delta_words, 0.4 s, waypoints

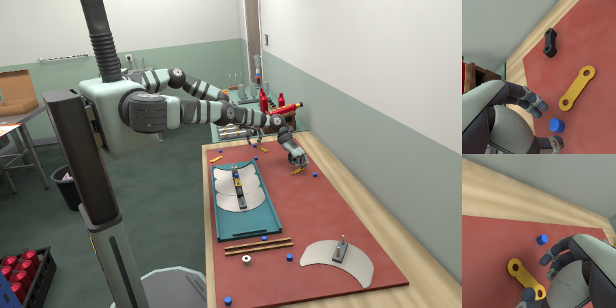R 213 603 1090, 0 100 0, 63 0 -78, 22, tips 13 16 90, 14 63 91, 5 36 63, -8 34 55. L 55 594 1372, 0 100 0, -93 0 -36, 34, tips 12 -16 104, 20 -63 105, 5 -63 105, -8 -34 55. Base. Camera 1434, -4 43 90, 99 10 0

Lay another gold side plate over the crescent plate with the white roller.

R up 1 near 3 tipaway 0 open 1t501500500i500501500m500499500r500500500 L right 1 near 1 open 1t500500500i500500500m500500500r500500500 B500500500
